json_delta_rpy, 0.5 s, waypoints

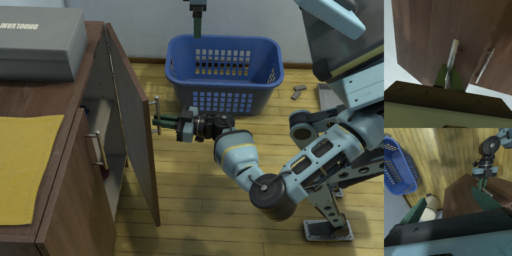R 568 -79 892, 0 0 -100, 0 100 0, 110. L 685 102 653, 99 -15 -2, 15 99 0, 11. Camera 540 994 1628, 3 -66 -75, -100 -5 1

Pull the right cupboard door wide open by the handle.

{"right": {"position": {"x": 0.0, "y": -0.4, "z": -0.1}}, "left": {"position": {"x": -92.3, "y": -87.5, "z": 0.0}, "rotation": {"roll": -0.4, "pitch": 0.1, "yaw": -7.5}, "grip": 0.00}}
